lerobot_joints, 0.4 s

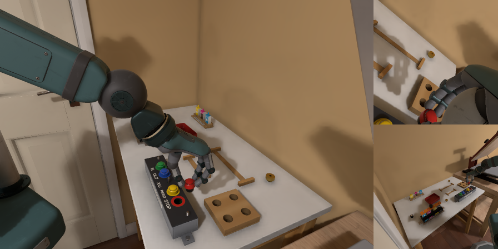R joints -45 2 119 22 0, 391 357 959, 0 0 -100, 70 71 1, 17, tips 15 29 124, 24 61 125, 6 62 125. Torso joints 492. Base. Camera 570 48 1263, -47 77 -43, 85 52 0
{"j1.pos": -45.4, "j2.pos": 1.6, "j3.pos": 118.7, "j4.pos": 22.4, "j5.pos": 0.0, "grip.pos": 18, "thumb_x.pos": 14.6, "thumb_y.pos": 29.5, "thumb_z.pos": 124.2, "index_x.pos": 23.8, "index_y.pos": 61.3, "index_z.pos": 125.4, "middle_x.pos": 5.8, "middle_y.pos": 62.2, "middle_z.pos": 125.0, "t1.pos": 491.8, "forward.pos": 0.0, "left.pos": 0.0, "turn_left.pos": 0.0}

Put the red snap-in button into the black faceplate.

{"j1.pos": -45.7, "j2.pos": -2.5, "j3.pos": 122.9, "j4.pos": 22.7, "j5.pos": 0.3, "grip.pos": 3, "thumb_x.pos": 16.3, "thumb_y.pos": 42.6, "thumb_z.pos": 120.7, "index_x.pos": 22.3, "index_y.pos": 53.5, "index_z.pos": 122.9, "middle_x.pos": 5.6, "middle_y.pos": 56.7, "middle_z.pos": 122.3, "t1.pos": 491.8, "forward.pos": 0.0, "left.pos": 0.0, "turn_left.pos": 0.0}
